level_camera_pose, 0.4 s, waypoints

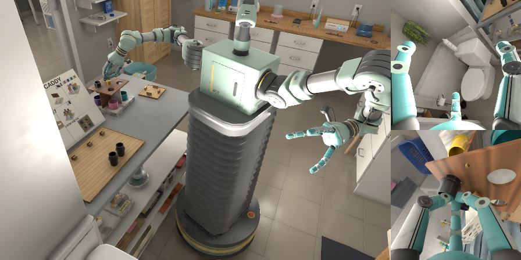R -454 730 1352, -55 82 -16, 32 3 -95, 0, tips 0 -10 147, 5 3 146, -5 3 146. L 382 577 652, -93 21 -31, -25 29 93, 142, tips 0 82 147, 71 -41 147, -71 -41 147. Base. Camera 897, 3 63 78, 100 -5 0
R387683588445582484532503405000t500500500i500500500m500500500 L596644413407521469475529593142t500500500i500500500m500500500 B500500500

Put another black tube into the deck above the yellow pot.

R387685588t500509495i497493497m505494496
